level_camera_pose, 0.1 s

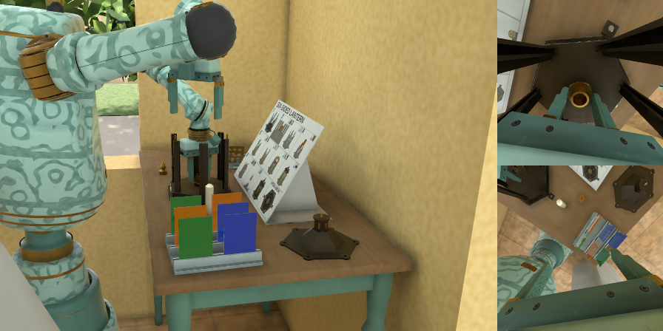R -118 232 1179, 1 100 0, 89 -1 -46, 110. L -140 502 1508, 0 100 -1, -90 0 -44, 43. Base. Camera 1336, 1 29 96, 100 -2 0
R471558545501600500589499454110 L465625627500600499410500456043 B500500500

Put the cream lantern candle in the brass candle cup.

R470558545 L465620627
